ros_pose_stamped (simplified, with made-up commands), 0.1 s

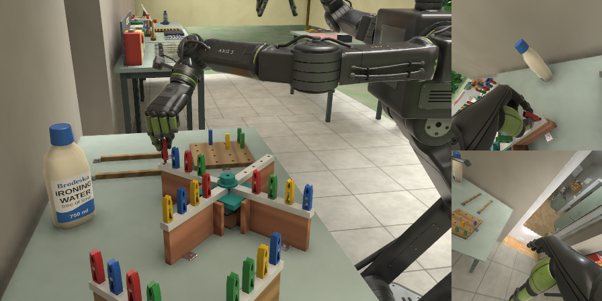R 353 -383 383, 0 0 -100, 100 0 0, 96, tips 15 -12 123, 21 106 124, 4 106 125, -13 107 122, -28 104 102. L 658 218 136, -2 7 -100, -57 -82 -5, 0, tips 14 -36 124, 21 -55 126, 7 -45 63, -10 -43 56, -22 -41 51. Base. Camera 506 1062 464, 1 -93 -38, -100 -1 0
right_pose: {position: {x: 0.3527, y: -0.3832, z: 0.3830}, orientation: {x: -0.707, y: -0.707, z: 0.001, w: 0.002}}
right_gripper: {position: 0.0960}
right_thumb: {thumb_x: 0.0149, thumb_y: -0.0121, thumb_z: 0.1231}
right_index: {index_x: 0.0211, index_y: 0.1057, index_z: 0.1242}
right_middle: {middle_x: 0.0039, middle_y: 0.1063, middle_z: 0.1253}
right_ring: {ring_x: -0.0125, ring_y: 0.1067, ring_z: 0.1216}
right_little: {little_x: -0.0282, little_y: 0.1044, little_z: 0.1022}
left_pose: {position: {x: 0.6581, y: 0.2176, z: 0.1357}, orientation: {x: -0.955, y: 0.295, z: 0.019, w: 0.032}}
left_gripper: {position: 0.0000}
left_thumb: {thumb_x: 0.0143, thumb_y: -0.0363, thumb_z: 0.1240}
left_index: {index_x: 0.0208, index_y: -0.0554, index_z: 0.1257}
left_middle: {middle_x: 0.0068, middle_y: -0.0448, middle_z: 0.0631}
left_ring: {ring_x: -0.0099, ring_y: -0.0432, ring_z: 0.0558}
left_little: {little_x: -0.0216, little_y: -0.0415, little_z: 0.0513}
base: {forward: 0.0000, left: 0.0000, turn_left: 0.000}

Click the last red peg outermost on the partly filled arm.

right_pose: {position: {x: 0.3527, y: -0.3832, z: 0.3829}, orientation: {x: -0.707, y: -0.707, z: 0.001, w: 0.002}}
right_thumb: {thumb_x: 0.0149, thumb_y: -0.0120, thumb_z: 0.1231}
left_pose: {position: {x: 0.6586, y: 0.2176, z: 0.1365}, orientation: {x: -0.955, y: 0.295, z: 0.018, w: 0.032}}
left_gripper: {position: 0.0003}
left_thumb: {thumb_x: 0.0193, thumb_y: -0.0534, thumb_z: 0.1180}
left_index: {index_x: 0.0196, index_y: -0.0364, index_z: 0.1169}
left_middle: {middle_x: 0.0067, middle_y: -0.0446, middle_z: 0.0636}
left_ring: {ring_x: -0.0100, ring_y: -0.0435, ring_z: 0.0556}
left_little: {little_x: -0.0212, little_y: -0.0413, little_z: 0.0515}
